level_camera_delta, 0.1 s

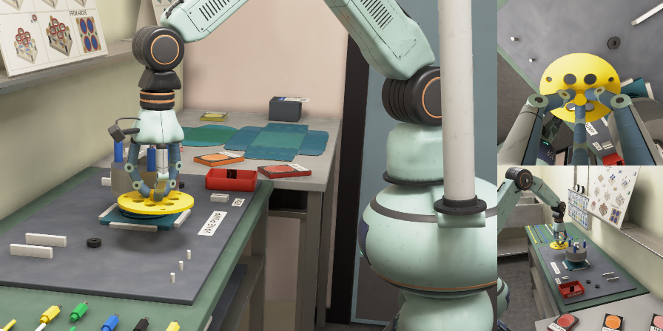R -152 350 1189, -1 100 0, -33 0 94, 17, tips 0 -16 146, 15 8 146, -14 8 147. Base. Camera 465, 1 24 97, 100 -3 0

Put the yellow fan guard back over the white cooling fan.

R499447503500500500485t500514493i482489488m518489489 B500500500
